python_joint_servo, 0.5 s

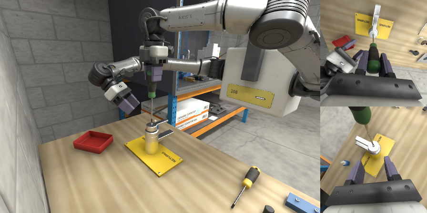R joints 97 31 -103 61 -37 98 75, 588 -184 209, -50 50 -71, 70 71 0, 52. L joints 119 -7 -104 63 122 -89 75, 526 -127 331, 2 0 -100, -15 99 0, 28. Torso joints 323. Base. Camera 804 343 426, -52 -78 -36, -84 55 2
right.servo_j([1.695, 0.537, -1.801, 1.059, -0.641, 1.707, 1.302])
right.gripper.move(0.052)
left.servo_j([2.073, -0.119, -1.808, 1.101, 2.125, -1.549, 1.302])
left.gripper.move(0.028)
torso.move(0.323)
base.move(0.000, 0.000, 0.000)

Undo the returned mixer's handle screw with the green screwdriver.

left.servo_j([1.989, -0.090, -1.672, 1.103, 1.996, -1.623, 0.149])
left.gripper.move(0.000)
